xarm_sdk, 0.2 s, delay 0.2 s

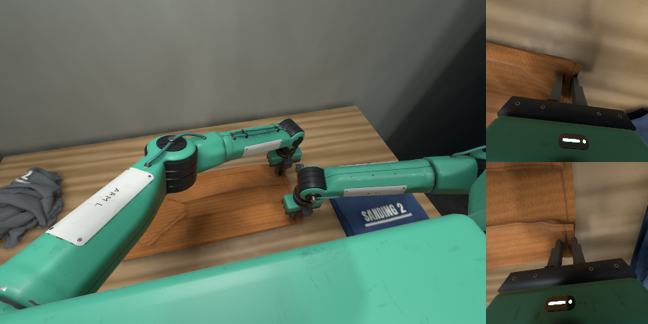R 361 -247 817, 1 0 -100, 1 -100 0, 18. L 539 -248 816, 0 0 -100, 0 -100 0, 19. Base. Head -12 54. Camera 125 -17 1510, 57 -12 -82, -20 -98 0
right.set_servo_cartesian([361.4, -246.8, 816.9, -180.0, -0.4, 0.6])
right.set_gripper_position(142)
left.set_servo_cartesian([538.7, -248.3, 816.3, 179.8, 0.3, 0.2])
left.set_gripper_position(145)
base.move(0.0, 0.0, 0.0)
head.move(-11.6, 54.5)

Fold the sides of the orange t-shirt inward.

right.set_servo_cartesian([361.4, -246.4, 814.4, -180.3, -0.3, 0.6])
right.set_gripper_position(138)
left.set_servo_cartesian([539.0, -248.7, 813.6, 179.8, 0.3, 0.1])
left.set_gripper_position(142)
base.move(0.1, 0.0, 0.0)
